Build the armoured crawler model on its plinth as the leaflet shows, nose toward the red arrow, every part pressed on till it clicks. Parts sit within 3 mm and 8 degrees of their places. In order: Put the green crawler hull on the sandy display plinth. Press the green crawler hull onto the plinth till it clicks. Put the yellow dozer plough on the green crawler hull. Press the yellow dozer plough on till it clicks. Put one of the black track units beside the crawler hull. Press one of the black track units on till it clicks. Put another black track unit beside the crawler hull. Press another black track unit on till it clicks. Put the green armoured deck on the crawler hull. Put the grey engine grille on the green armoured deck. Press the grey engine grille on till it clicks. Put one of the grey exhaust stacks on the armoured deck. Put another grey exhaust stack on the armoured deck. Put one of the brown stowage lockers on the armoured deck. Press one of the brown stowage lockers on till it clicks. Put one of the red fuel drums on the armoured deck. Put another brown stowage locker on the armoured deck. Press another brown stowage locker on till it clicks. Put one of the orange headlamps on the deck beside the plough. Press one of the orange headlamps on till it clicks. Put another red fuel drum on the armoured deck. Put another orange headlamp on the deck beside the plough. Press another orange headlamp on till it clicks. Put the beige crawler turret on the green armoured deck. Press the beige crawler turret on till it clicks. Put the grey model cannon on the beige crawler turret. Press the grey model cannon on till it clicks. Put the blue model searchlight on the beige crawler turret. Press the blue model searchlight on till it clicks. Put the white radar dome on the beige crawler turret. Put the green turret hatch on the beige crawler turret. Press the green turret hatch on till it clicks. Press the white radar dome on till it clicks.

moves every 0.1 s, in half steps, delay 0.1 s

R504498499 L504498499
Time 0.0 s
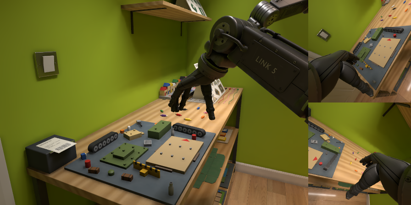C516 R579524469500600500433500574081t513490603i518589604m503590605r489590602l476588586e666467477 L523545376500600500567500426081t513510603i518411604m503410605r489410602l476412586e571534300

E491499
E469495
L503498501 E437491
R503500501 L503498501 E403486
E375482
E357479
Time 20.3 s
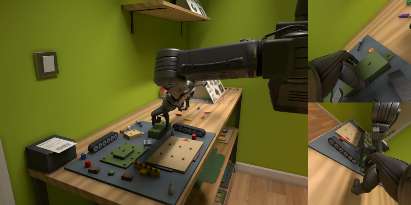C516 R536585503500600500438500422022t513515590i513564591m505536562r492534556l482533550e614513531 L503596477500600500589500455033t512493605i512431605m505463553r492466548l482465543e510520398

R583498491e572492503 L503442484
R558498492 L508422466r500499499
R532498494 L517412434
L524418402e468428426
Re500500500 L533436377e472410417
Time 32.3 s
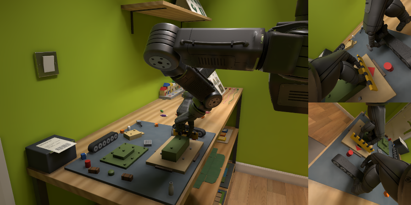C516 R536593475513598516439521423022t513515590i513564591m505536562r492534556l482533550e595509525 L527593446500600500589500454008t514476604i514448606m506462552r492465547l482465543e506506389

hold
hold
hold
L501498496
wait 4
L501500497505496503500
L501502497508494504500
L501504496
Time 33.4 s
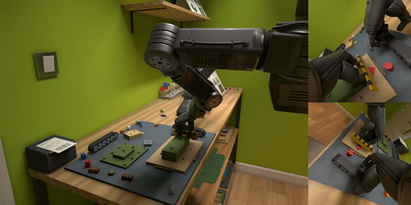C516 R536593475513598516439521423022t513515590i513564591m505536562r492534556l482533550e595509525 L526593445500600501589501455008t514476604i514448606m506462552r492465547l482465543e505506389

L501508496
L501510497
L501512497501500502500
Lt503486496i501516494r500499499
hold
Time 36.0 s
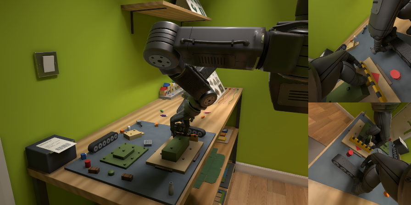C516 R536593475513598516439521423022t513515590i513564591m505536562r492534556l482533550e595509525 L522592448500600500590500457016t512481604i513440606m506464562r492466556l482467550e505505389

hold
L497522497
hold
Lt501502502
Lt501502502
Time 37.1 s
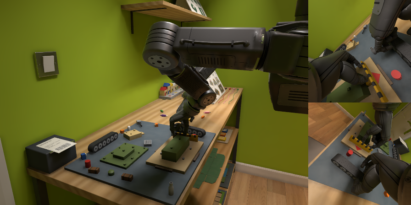C516 R536593475513598516439521423022t513515590i513564591m505536562r492534556l482533550e595509525 L521591448501600499590499457018t514483606i513440606m506464562r492466556l482467550e505504388

L418458498498500494500
L382472497498502492500e488470441
L355486499497502490500e485498438
L343492499495502489500e485512440
L340496498495502489500e488520456
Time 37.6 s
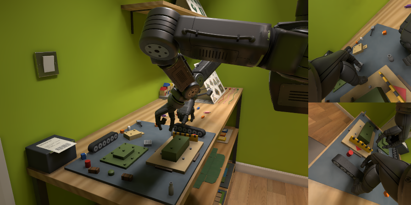C516 R536593475513598516439521423022t513515590i513564591m505536562r492534556l482533550e595509525 L505585448504600498590495456017t513482605i513440606m506464562r492466556l482467550e503498378

L339498496495502489500e493520479
L338498498497500490500
L338498498497500490500
L341502500495500491500
L344510498495502491500
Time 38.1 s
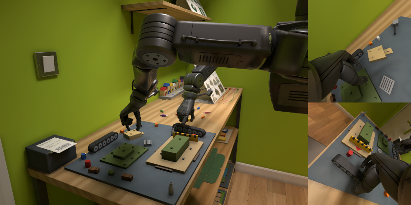C516 R536593475513598516439521423022t513515590i513564591m505536562r492534556l482533550e595509525 L473585448513599493589485456017t513482605i513440606m506464562r492466556l482467550e502503374

L366520500496502493500
L399526498
L438526496499500498500
L472518496
hold
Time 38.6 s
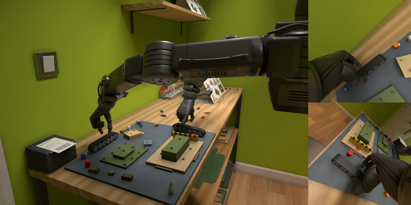C516 R536593475513598516439521423022t513515590i513564591m505536562r492534556l482533550e595509525 L447588448519598490587479456017t513482605i513440606m506464562r492466556l482467550e504517384

hold
hold
hold
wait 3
L506498498
hold
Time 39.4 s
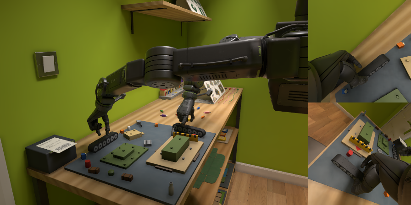C516 R536593475513598516439521423022t513515590i513564591m505536562r492534556l482533550e595509525 L445589448518598490587479456017t513482605i513440606m506464562r492466556l482467550e505519386

hold
hold
hold
Lt500503500i500496500
Lt499511501i499486501
Lt500521500i500477499
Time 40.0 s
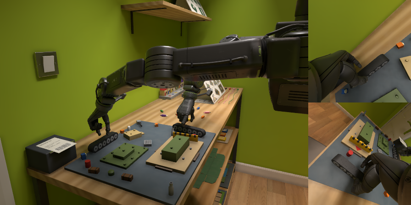C516 R536593475513598516439521423022t513515590i513564591m505536562r492534556l482533550e595509525 L446589448518598490587479456019t513483605i513438606m506464562r492466556l482467550e505518386

Lt500525499i500476498
Lt501519498
hold
hold
Li500499500
Lt499498500i500507501
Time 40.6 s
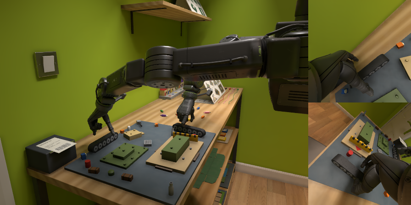C516 R536593475513598516439521423022t513515590i513564591m505536562r492534556l482533550e595509525 L446589448518598490587479456060t513510603i513412604m506464562r492466556l482467550e505518386

L505508496500502500500t499493501i500513495
L505520496t500490498i500512494
L505532496t500487492i500509488
L503536497t500487487i500508489
L503534497t500490489i501510493
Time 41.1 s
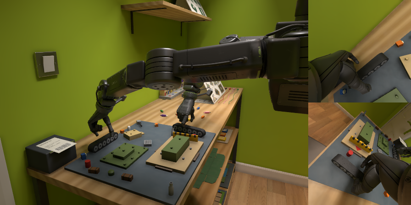C516 R536593475513598516439521423022t513515590i513564591m505536562r492534556l482533550e595509525 L446592448518598490587479455041t513499602i513427598m506464562r492466556l482467550e505520386

L503526497t500491493i500503497
Lt500497497i500503499
Lt500496499i500502500
Lt500498500l500500499
Lt501495500i501505499m500500498r500500498l500500498
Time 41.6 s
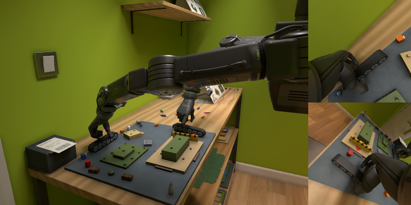C516 R536593475513598516439521423022t513515590i513564591m505536562r492534556l482533550e595509525 L446597448518598490587479455025t513487590i513435591m506464562r492466556l482467550e506524388

Lt501500500i500501500m499500500r500500499l500499500
Lt500498499i500503499m500500499l500499500
Lt500498500i500504501m500500501r500500501l500500501
Lt500497500
Lt501496501i501504501
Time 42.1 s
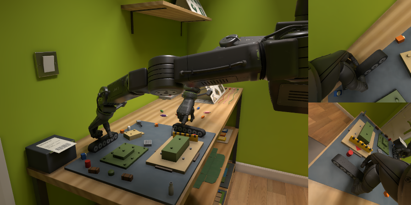C516 R536593475513598516439521423022t513515590i513564591m505536562r492534556l482533550e595509525 L446597448518598490587479455018t513483590i514441591m505464562r492466555l482467550e506524388

Lt501496500i501505500
Li501505500
Lt500497500i500506500
Lt500501500i500502499
Lt500497498i501504497m500500499r500500499l500500499
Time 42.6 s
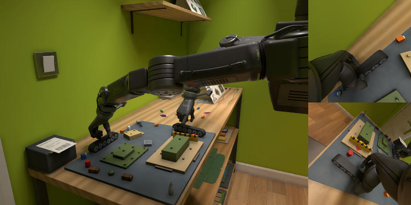C516 R536593475513598516439521423022t513515590i513564591m505536562r492534556l482533550e595509525 L446597448518598490587479455012t514480591i514446593m505464562r492466555l482467550e506524388

Lt500494497i501506496m500500497r500500497l501500498
Lt500493497i501507496
L510492497500508500500t500493498i501509496m500500497l501500498
L519484494500518500500i502510496m500500497r500500498l501500498
L540464487500542500500r500500498e474460445
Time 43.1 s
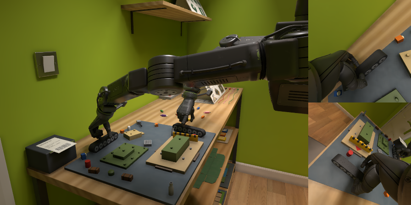C516 R536593475513598516439521423022t513515590i513564591m505536562r492534556l482533550e595509525 L446597448518598490586479454011t514478590i514445592m505464559r492466553l483467548e506524388

L564442478500568500500m500500497r500500498l500500498e468442411
L587426471502592499500e470436392
L602420466501606497500m500500497r500500498l500500498e479448391
L609430466501614497500e489468403
L611450465499618498500e494488422
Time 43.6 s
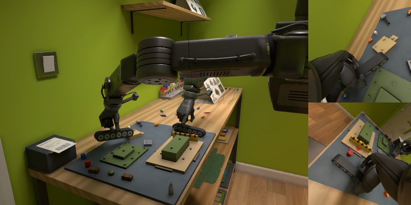C516 R536593475513598516439521423022t513515590i513564591m505536562r492534556l482533550e595509525 L460585443510598482551479417011t514478591i515446592m506464555r492466550l482467545e501513371

L611470467499620498500m500499499r500499498l500499499e499508437
L611484465499620498500e500514454
L611492465499620498500e503518461
L612496463501618497500e502518472
L612498463501618497500m500499499r499499499l500499499e500516487
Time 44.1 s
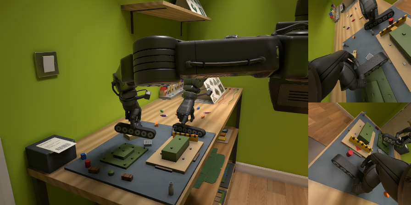C516 R536593475513598516439521423022t513515590i513564591m505536562r492534556l482533550e595509525 L481581436493598480474478406011t514478591i515446592m506463553r492466548l482466544e500512357

L611498465499620498500e501510496
L610500463499620498500e501510502
L610498463499620498500e500510513
L610498463499620498500e498492521
L608498462499620498500e496464533
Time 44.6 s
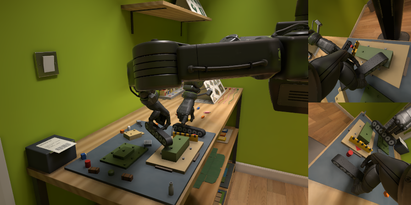C516 R536593475513598516439521423022t513515590i513564591m505536562r492534556l482533550e595509525 L503581430480598491413478456012t514478591i515446592m505462552r491465547l482465543e500514355

L606500463497618499500e498442549
L604498463497614499500e501428558
L590502468497600499500e503448558
L569510472497576499500e504472545
L547524481497550499500e501496531
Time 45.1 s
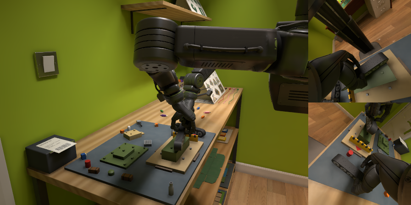C516 R536593475513598516439521423022t513515590i513564591m505536562r492534556l482533550e595509525 L523581424479598507407478529012t514478591i515446592m505462552r491465547l482465543e500504363

L524542488499526498500e501518523
L511550495499512498500
L503546497
L503532497
L504518499
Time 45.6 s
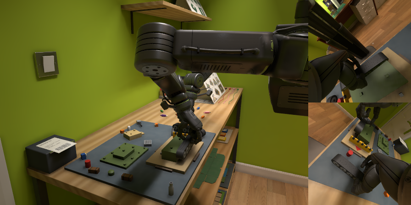C516 R536593475513598516439521423022t513515590i513564591m505536562r492534556l482533550e595509525 L527589422482598509413479545012t514478591i515446592m505462552r491465547l482465543e501507368

hold
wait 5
L499498498
hold
hold
L499500498
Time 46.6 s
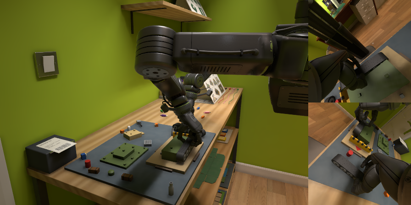C516 R536593475513598516439521423022t513515590i513564591m505536562r492534556l482533550e595509525 L527591422482598509413479545012t514478591i515446592m505462552r491465547l482465543e500508368

hold
hold
hold
L502500499488498508500
L504502499479496515500
L504502499479496515500
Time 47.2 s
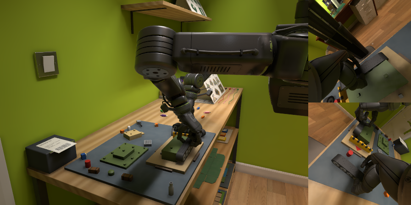C516 R536593475513598516439521423022t513515590i513564591m505536562r492534556l482533550e595509525 L527591422480598507413479545012t514478591i515446592m505462552r491465547l482465543e501508369

L504504499
L502504499
L501506497
L501508497
L501508497
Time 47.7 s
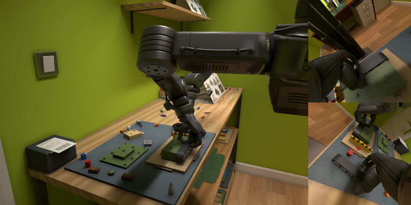C516 R536593475513598516439521423022t513515590i513564591m505536562r492534556l482533550e595509525 L527592422475597499413478545012t514478591i515446592m505462552r491465547l482465543e501508374

hold
hold
hold
R501508497 L502502499t500495497i501507497r500499500
R501516496 Lt500498499i500502499
R501522496 Lt500501500i500499500r500501500
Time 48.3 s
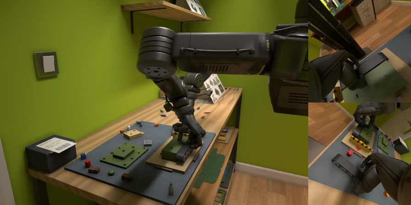C516 R536593475513598516439521423022t513515590i513564591m505536562r492534556l482533550e595510525 L527593422475597499414478545012t514478591i515446592m505462552r491465547l482465543e501509374

R501520496 Lt500502500i500499500r500501500
R499514498 L501502497t500503500i500498500
R499506498500500500500 L501500497t499504501i500497500
L508496493505500496500t499507501i499493500m500501502r500500501l500500501
L515492489510500493500t499507500i499494499m500501505r500500503l501502502
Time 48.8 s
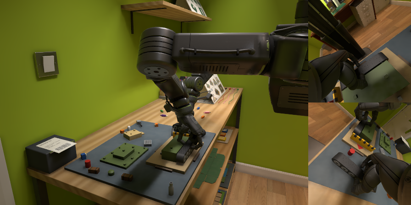C516 R536597475513598516439521423022t513515590i513564591m505536562r492534556l482533550e594512525 L527593422475597499414478545014t515479590i515443592m505462552r492465547l482465543e501509374

L521492485515500489500t499506500i499497499m500502506r500501503l500502504
L524496484517500488500t500500499m500501506r500501506l500501503
L519506488514500491500t500497500m500500505
L512516492l500500501e499508490
L505524496m500500502r500500502l500500501
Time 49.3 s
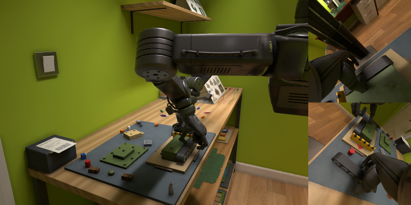C516 R536597475513598516439521423022t513515590i513564591m505536562r492534556l482533550e594512525 L530593420480598508412479543021t514485590i514438592m505464560r492466553l482467547e500510368

L501528497l500500501
R502500499 L501526497l501500501
Lr500500501l501500501
L503524497t499499502l500500501
Lt499499503l500500502
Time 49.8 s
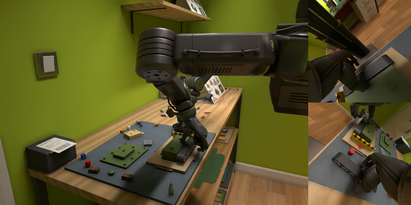C516 R536597475513598516439521423022t513515590i513564591m505536562r492534556l482533550e594512525 L531594420480597510412477542020t514483589i514438592m505464562r492467555l482467548e500510367

hold
hold
Lt499500504
hold
R499498498
Lt498500505
hold
Lt498499505
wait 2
Rt501504500i501495500 L501508497
L501494497t498498504
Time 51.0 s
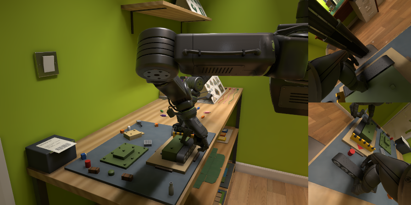C516 R536597474513598516439521423022t513515590i513564591m505536562r492534556l482533550e594512525 L531594420480597511412477542021t514484589i514438592m505464562r492466556l482467550e500510367

L501490497t499497504
Rt500503500i500495500 L502492499
hold
Rt500502500i500496500 L502496499497498499500t500499500
Rt501502500i501495500 L492490496497488499500t500499499
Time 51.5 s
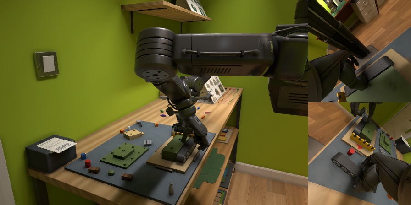C516 R536597475513598516439521423013t514521590i514556591m505536562r492534556l482533550e594512525 L531593420481598510412479543018t513482593i514438592m505464562r492466556l482467550e500509367

Rt501503500 L477480495499472498500t500500498
Rt500499500i500499500 L453466492499446496500t501502498e499484444
R501498497t500502499i500497499m500500499r500500499l500500499 L429458489500422494500e501482424
R501490497t500503499i501497498m500500498r500500498l500500498 L412462486500402492500e505486415
R501476496t500505499i501495498m500500497r500500497l501500498 L403474484500390492500e508494412
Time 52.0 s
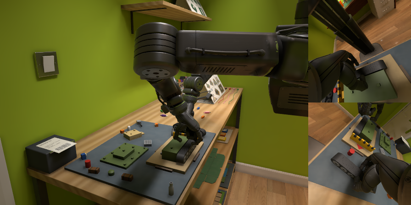C516 R536597475513598516439521423011t514521590i515554592m505536562r492534555l482533550e594512525 L523587418482598503403482514019t514483591i514438592m505464562r492466556l482467550e500507360

R497454490500506500500t500505498l501500498 L398488484501386491500e510506419
R490436480500518500500t500506498i501493498m500500497r500500498l501500498 L398494484504384492500e513506422
R472426456500542500500t500507497i501493497r500500498l500500498 L396498482505384494500e515506428
R455426428500566500500i501492496m500500497r500500498l500500498 L396500482505384494500e517504434
R436442403500588500500t500508497i501491496r500500498l500500498 L398500482507384496500e516500445
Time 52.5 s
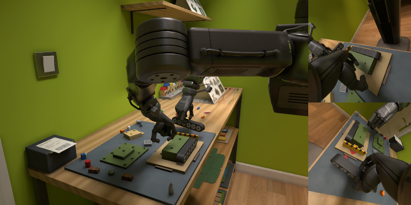C516 R533586471515598514430521432011t514522591i515554592m505536558r492533552l482533546e594507525 L502585415490599492422488439019t514483591i514438592m505464562r492466556l482467550e502507343

R426462385500604500500m501500497r500500498 L398500482507384496500e517496448
R419480376499612503500 L398498482510384497500e517500453
R419490375499616503500m500500498r500501498l500501499 L398500482510384499500e515508460
R422494378499614504500 L398498482509384501500e513514467
R428500384499608503500 L402500482509386503500e509514476
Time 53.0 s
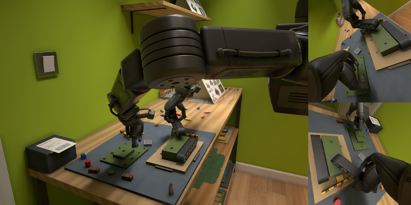C516 R518580448522598501403522495011t514522591i515554592m505536554r492534549l482533544e573503510 L481585411500600493491493401019t514483591i514438592m505464562r492466556l482467550e506507332

R443506405501588502500t501509496m500501499r499501499l500501499e416518378 L405498484510388505500e505508488
R461516430501564502500e438508396 L410498486508394506500
R479534460501538502500e465508434 L428496491508414506500
R493548483 L448496495506438506500
R499550496r500501499 L473496500504464505500
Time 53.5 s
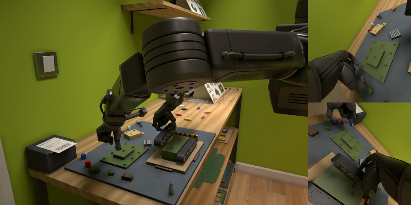C516 R508583431519598491412521543011t515522591i515554592m505537553r491535548l482535543e556506488 L463585408502600499559498420019t514483591i514438592m505464562r492466556l482467550e507508329

R502540499
R503526501 L498498501499494503500
R504512501
hold
hold
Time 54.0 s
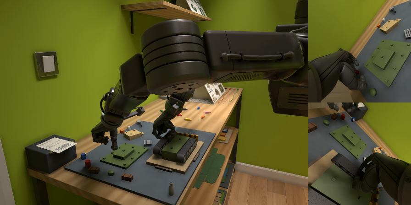C516 R507590431519598491413521544011t515522591i515554592m505537553r491536547l482535543e555511485 L460585408500600500568500427019t514483591i514438592m505464562r492466556l482467550e507509330

hold
hold
hold
L506498505
R503498503
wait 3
